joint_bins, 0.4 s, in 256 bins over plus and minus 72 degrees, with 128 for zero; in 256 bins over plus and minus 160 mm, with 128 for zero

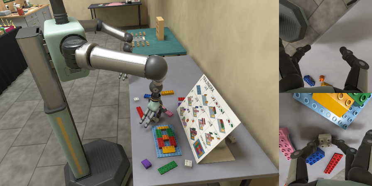R joints 87 47 -123 107 -59 -10 -48, 430 -274 772, -4 -1 -100, -96 -27 4, 26, tips 0 -23 145, 23 99 132, 0 21 146, -23 99 132. L joints 78 49 -99 104 -74 -12 -12, 475 260 820, 0 1 -100, 92 39 0, 76, tips 0 48 145, 23 -102 129, 0 -46 146, -23 -101 131. Torso joints 755. Base. Camera 38 -1030 1558, 30 77 -57, 91 -40 -6

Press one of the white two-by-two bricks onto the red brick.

130 131 129 130 126 129 129 21 128 138 123 128 120 134 128 115 119 128 120 134 128 128 128 128 128 128 128 154 128 128 128 128 128 128 128 128 128 128 128 128 128 128 128 128
